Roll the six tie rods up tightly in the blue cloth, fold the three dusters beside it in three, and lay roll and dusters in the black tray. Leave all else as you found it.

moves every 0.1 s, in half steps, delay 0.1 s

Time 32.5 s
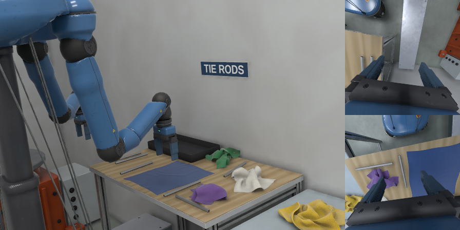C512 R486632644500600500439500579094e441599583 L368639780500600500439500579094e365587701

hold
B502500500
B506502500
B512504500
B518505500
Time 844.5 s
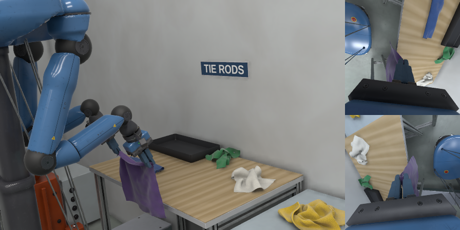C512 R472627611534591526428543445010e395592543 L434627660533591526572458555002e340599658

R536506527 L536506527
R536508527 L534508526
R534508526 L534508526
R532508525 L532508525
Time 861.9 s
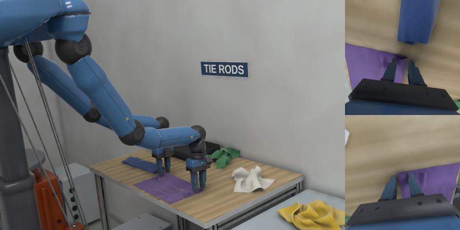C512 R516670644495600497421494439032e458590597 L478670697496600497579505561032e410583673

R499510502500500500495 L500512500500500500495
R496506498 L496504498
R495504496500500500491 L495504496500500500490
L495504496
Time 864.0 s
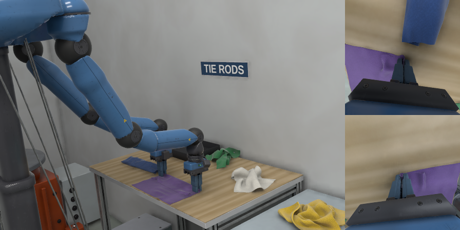C512 R513672643496600497421495439008e456592595 L476671695496600497579505561007e407585672

R512496508 L507498510500500500500
R517492510501500498500 L512494512501500498500
R515488511502500496500 L513490510
R506482505504500495500 L505482504504500495500
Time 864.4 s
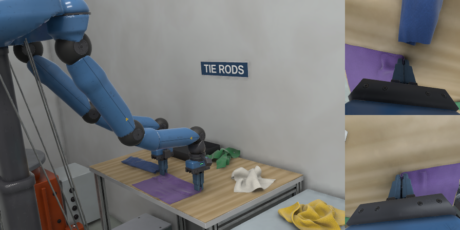C512 R515671644496600497421495439008e458590597 L477671697497600497579504561005e409584673

R495474498506500492500 L495474498509500491495
R486470492507500490500 L488470492509500489500
R484468491509500489500 L485468489508500488500
R485470489509500489500 L485470489507500490500
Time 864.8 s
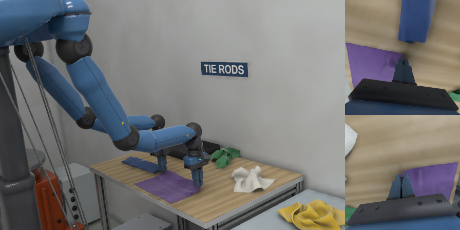C512 R515665644503600502421504439008e453593593 L477665697503600503579496561003e402588670

R487474490508500488500 L485472489509500491500
R485476489507500490500 L485476489509500489500
R483480488509500491500 L482480487508500488500
R480482487509500489500 L478482486508500488500
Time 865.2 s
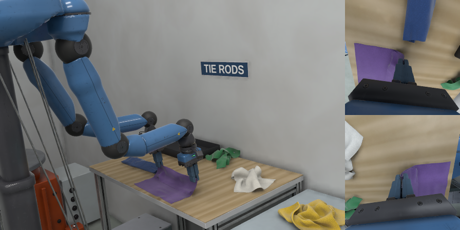C512 R512659641511599509422514439008e444597586 L473659694512599509578485561003e391594665

R477484483509500489500 L477484483509500489500
R475486482509500489500 L476486481509500489500
R475488482508500488500 L475488482509500491500
R475488482508500488500 L477488483509500491500
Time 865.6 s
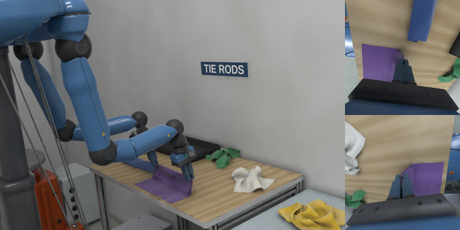C512 R507655638520597516423525441008e435600578 L468655690520597516576475559003e380598661

R477488483509500489500 L479488484508500488500
R479490484509500491500 L479490484508500488500
R481490485507500490500 L478490486509500491500
R487492490 L486494492505500494500
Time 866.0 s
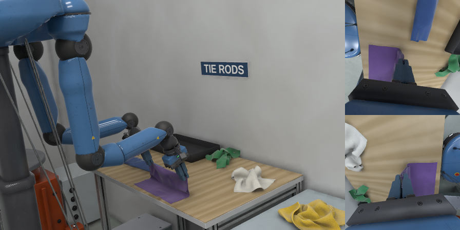C512 R502653634528594522426535443008e425601570 L463653687528594521574465557003e370600657

hold
L502500501
hold
hold
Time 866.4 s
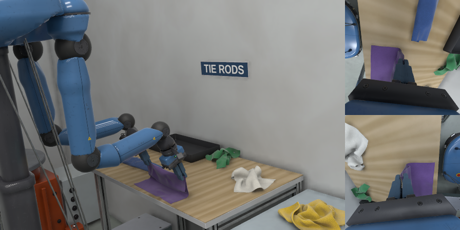C512 R500652633529593522427537443008e422601568 L462652686530593523573463557003e366601656

R500500500
hold
hold
hold
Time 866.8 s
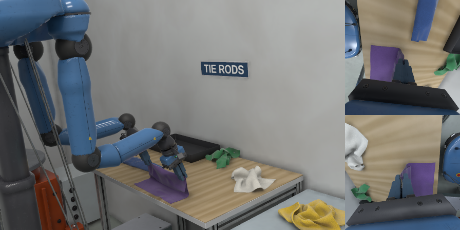C512 R501652633529593522427537443008e423601568 L462652686530593523573463557003e366601656

hold
R494506495504500495500 L494506495504500495500
R485512489509500491500 L485512489509500491500
R480512487509500489500 L480512487509500489500
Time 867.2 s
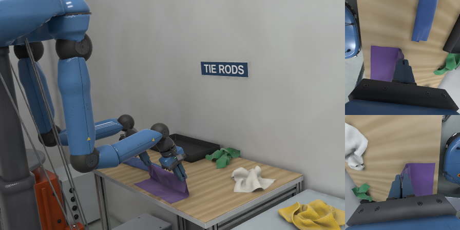C512 R500653632531592524427540444008e421601567 L461653685532592525572460556003e365601656

R478510486508500488500 L480510487508500488500
R480512487508500488500 L482512487508500488500
R483516488509500489500 L483516490509500489500
R485518489509500491500 L485518489509500491500
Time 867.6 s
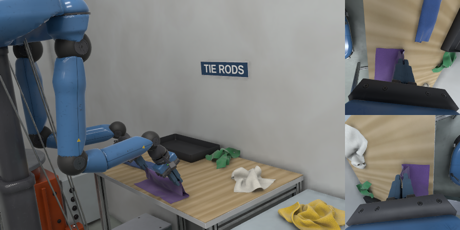C512 R496656630538588529431548446008e413600560 L457655683538588530569452554003e356601654

R485518489509500491500 L487516490507500490500
R487516490507500490500 L487516490507500490500
R487516490507500490500 L486518492507500490500
R488518492506500492500 L488518492506500492500
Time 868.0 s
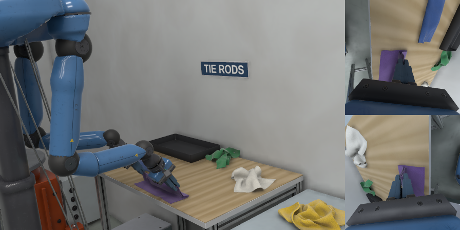C512 R492660627546582535435557450008e408598554 L454660680545582535565443550003e349601654

R488518492506500492500 L488518492506500492500
R490518493506500492500 L490518493506500492500
R490520493506500492500 L490518493506500492500
R491520491506500492500 L490520493508500492500
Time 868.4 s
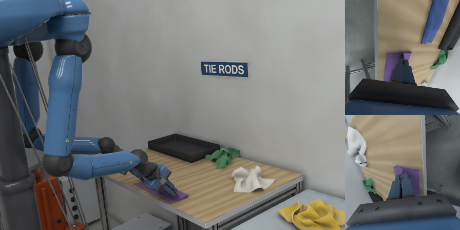C512 R490664626551577539439564453008e404597551 L451664679550577539561436548003e344600654

R491518491508500492500 L491518491508500492500
R488518492508500492500 L490518493506500492500
R488516492505500494500 L490518493506500492500
R495508498502500495500
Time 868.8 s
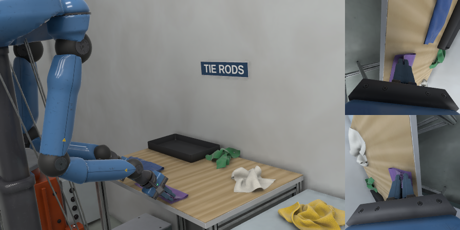C512 R487669624555572542443569456008e402595548 L449668677555572543557430544003e342600655

R498504499501500498500 L499502497
hold
hold
R500498500 L501498503500500500510
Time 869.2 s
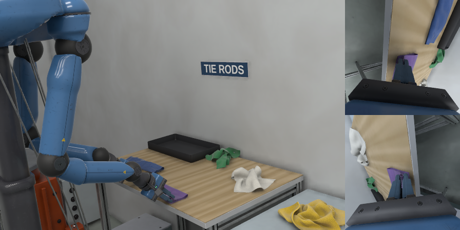C512 R487669624556571543444571457008e402595547 L449669677556571544556429543003e341599656

R502498501500500500506 L501496503500500500512
R502496501 L502494501
R502496501500500500512 L502494501500500500518
R500496500 L500494500
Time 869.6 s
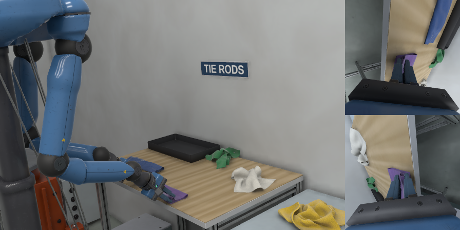C512 R487668624556570543444571457020e402595547 L449668677556571544556429543016e341600656

R497496497499500502505 L498492499500500500504
R491490491498500504500 L490488493497500503500
R482486486496500505505 L484484486496500505505
R481480485496500505500 L482480486496500505500
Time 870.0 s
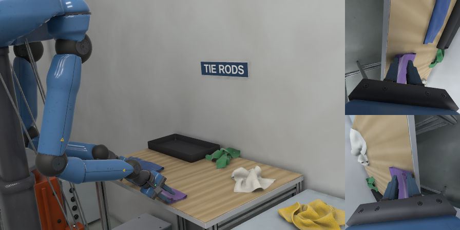C512 R486667622555572542443569456030e400595547 L448666676554572542557431545030e340599656

R485474489495500506503 L483476488494500508503
R497468497489500515500 L495468498489500515500
R511462505483500523500 L508462506484500521503
R520458509480500526500 L517460512481500524500
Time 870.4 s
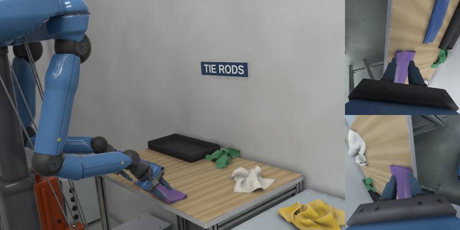C512 R484660620548579537437561452033e399594545 L445660674548579537563439549036e338599656

R522456510480500526505 L518458513480500526500
R520454509480500526500 L517456512482500527500
R517454510480500526500 L515456511482500527504
R516458509483500523500 L511460509483500523500
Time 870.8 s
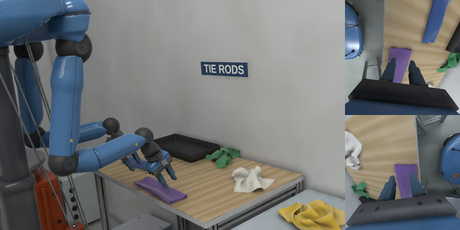C512 R488651622531592524427539444038e407598555 L449650677531592524573461556040e349601654

R515466506485500519500 L509466509486500518500
R507480503491500511500 L506480505491500511500
R502492501497500503503
hold
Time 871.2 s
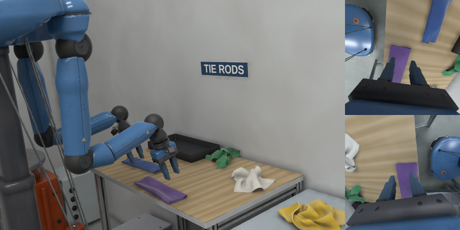C512 R490645624520597516424526441038e417601564 L451645678520597515577475559040e361601655

R498498499500500500500
R500500500
hold
hold
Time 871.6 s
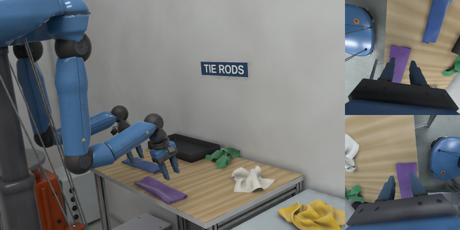C512 R490645623520597516424526441041e418601564 L451644678520597515576474559040e361601655

hold
hold
hold
hold
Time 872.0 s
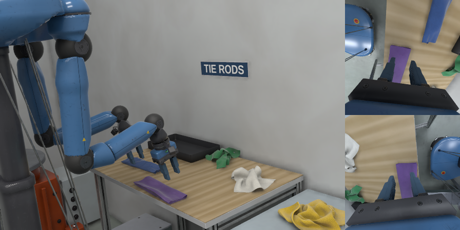C512 R490645624520597516424526441041e418601564 L451645678520597515576474559040e361601655

R498498499
R498498499 L498500499
hold
hold
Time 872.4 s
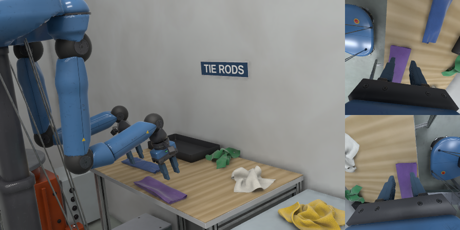C512 R490645623521597516424526441041e417601564 L450645678520597515576474559040e361601655

hold
B501499500
B507497500
B515494500
B522491500
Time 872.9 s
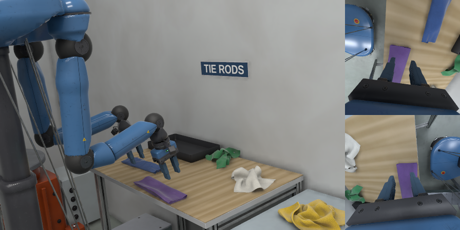C512 R491644624521597516424526441041e419601564 L451644678521597516576474559040e362601655

B528489500
R508502501 B532487499
B535486499
B535486500
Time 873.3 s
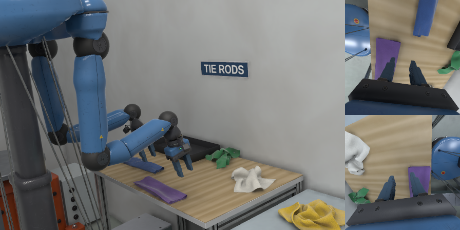C512 R506645628521597515423526441041e431601567 L466645683520597515577474559040e374601659

B533487500
B529489500
B525491500
B518493500
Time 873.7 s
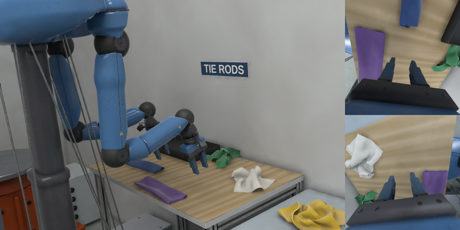C512 R520645632520597516423526441041e446601572 L481645687520597515577475559040e390601664

B511495500
hold
hold
B500500500
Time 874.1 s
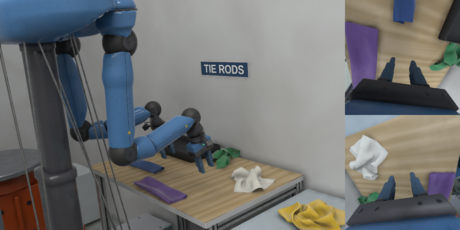C512 R525645633520597515423525441041e452601574 L485645688520597515577475559040e395601665

B502499500
B504499500
B505498500
B505498500
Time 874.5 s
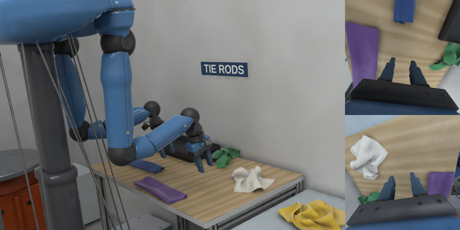C512 R525644633521597516424526441041e452601574 L486644688521597515576474559040e396601665

B505498500
B506498500
B507497500
B507497500
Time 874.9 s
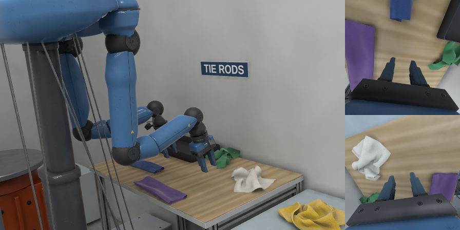C512 R528644634521597516424526441041e455601575 L489645689520597515577474559040e399601666

B507497500
B508497500
B509496500
B510496500
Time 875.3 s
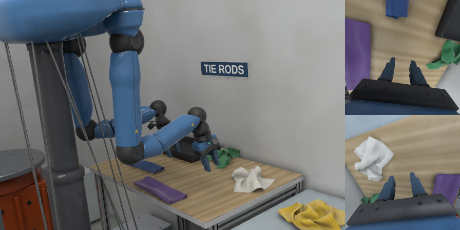C512 R531644635521597516424526441041e458601576 L492645690520597515577474559040e402601667

B510496500
B509496500
B509496500
B510496499
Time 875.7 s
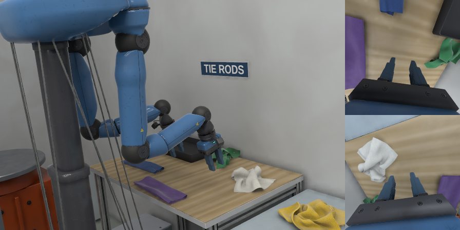C512 R536644637520597516423526441041e463601577 L497645691520597515577474559040e406601668

B510496499
B510497500
B510497500
L500500500 B509496500
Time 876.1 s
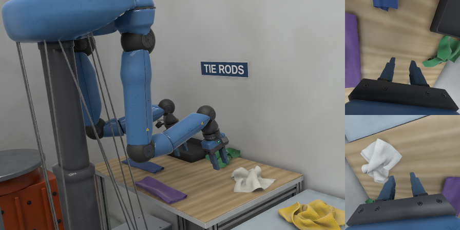C512 R541644638520597516423526441041e467601578 L501645693520597515577474559040e411601670

B508496500
B508497500
B508497500
B508497500
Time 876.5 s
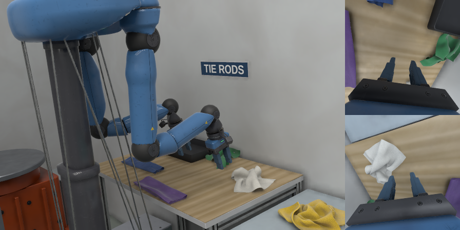C512 R545644639521597516423526441041e471601579 L505645694520597515577474559040e415601671

B507497500
B507497500
B506498500
B505498500
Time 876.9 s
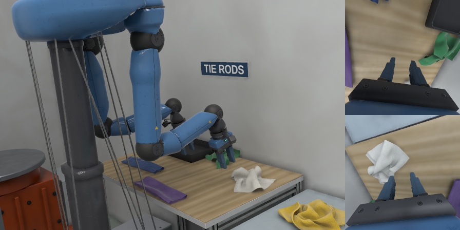C512 R548644640521597515423526441041e475601580 L509645695520597515577474559040e418601672

B504498500
B503499500
B502499500
B502499500
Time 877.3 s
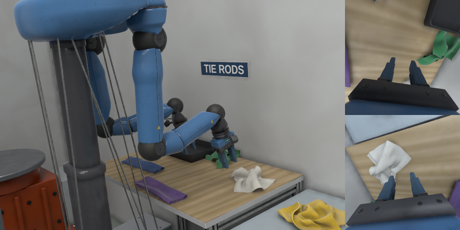C512 R550644640520597516423526441041e477601581 L510645695520597515577474559040e420601672

hold
hold
hold
hold
hold
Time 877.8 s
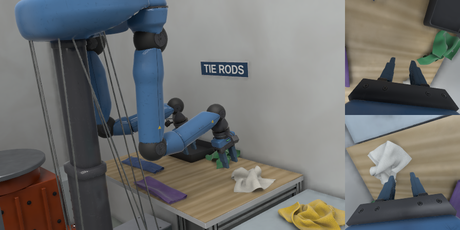C512 R550644640520597515423526441041e477601581 L511645695520597515577474559040e421601673

hold
hold
hold
hold
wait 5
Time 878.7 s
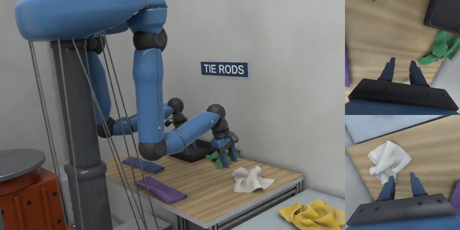C512 R550644640521597516423526441041e477601581 L511645695520597515577474559040e421601673

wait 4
R501498498 L502500496
R514496489499498502500 L513500480497494501500
R528492475497494501500 L529502460497488503500
R543486462495490502500 L542504444496482505500
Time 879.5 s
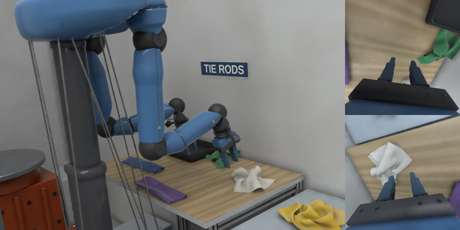C512 R552644639520597515424525440041e478601582 L513645692520597515575475562040e422601673

R552482451494488504500 L552504433493478506500
R559480445494488504500 L554504428491476505500
R561480446494486504500 L555504426491476505503
R561480446493486501500 L553504425491478505500
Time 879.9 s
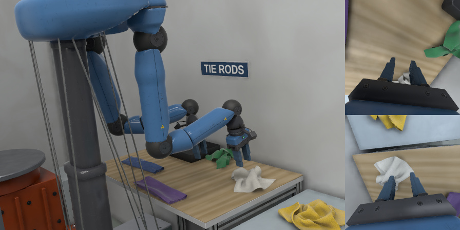C512 R564640628516598513429521432041e483601586 L524646677513598513564481575040e435600672

R560478444493486501500 L553504425492478503500
R559476445494480499500 L552504427492478503500
R558474447495476498503 L553504425491478505500
R556474448495476498500 L555504426491476505500
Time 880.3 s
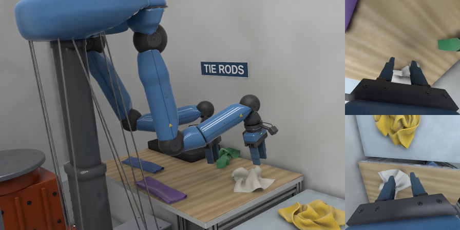C512 R577635616514598511440517422041e494601590 L536647661508599509550488586043e450595668

R552474451496476498500 L555504426493476506500
R541480461496480498500 L552502427493478506500
R529486474497486497500 L551502431492478503500
R515492487 L544502441493482501500
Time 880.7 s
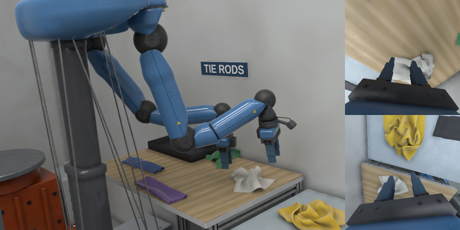C512 R588630606513599511454516413044e505599590 L548648644502600505534494594043e467586661

L534500454495486502500
R497498501500500500500 L518500475
R497498501 L503498493498498499500
hold
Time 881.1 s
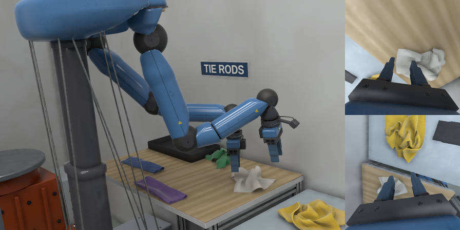C512 R589630605514598511455516412044e506598590 L554649636500600503526497597043e478577656

hold
hold
hold
R502500501 L502500501
hold
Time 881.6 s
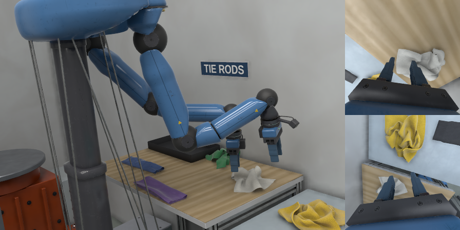C512 R589629605514598511455516412044e506598590 L554649636500600502526498597043e478577656

hold
hold
R500504500 L499504502
R500518500e500518500 L500516500e500518500
R500534500e500536500 L500532500e500538500
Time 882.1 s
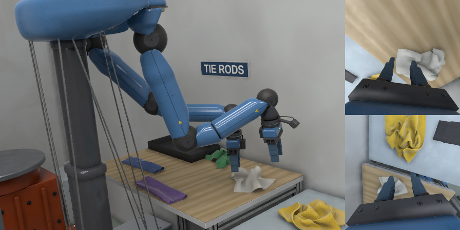C512 R589630605514598511455516412044e507598590 L554649637500600502526498597043e478577656

R500544500e500544500 L500546500e500544500
R500548500e498542499 L500548500e502540501
R500548500e498540499 L500546500e500540500
R500536500e500540500 L500536500e500542500
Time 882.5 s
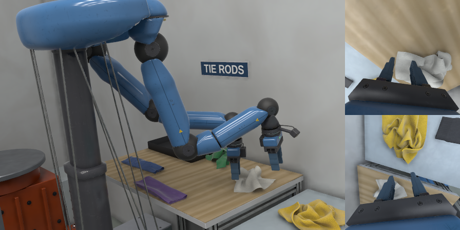C512 R589638605514598511455516412044e506607590 L554657637500600502526498597043e478585656

R500518500e504532502 L500520500e497536501
hold
hold
hold
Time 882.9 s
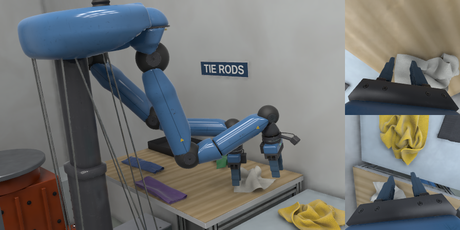C512 R590645605514598511455516412044e507614590 L555664637501600502526498597043e478592656

hold
hold
L500510500
L501522498
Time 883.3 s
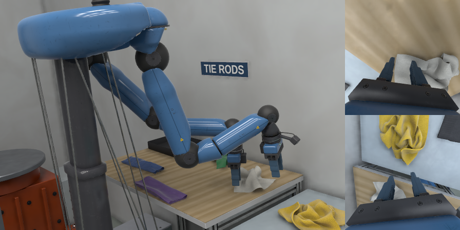C512 R590644605514598511455516412044e507613590 L554664637501600502526498597043e478592656

L501528498
L501526498
L500522500
L500516500
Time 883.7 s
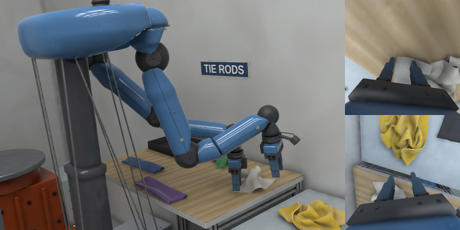C512 R590644605514598511455516412044e507613590 L555670636500600502526498597043e480590655

L500512500
L498508499
L500504500
L500502500500500500496
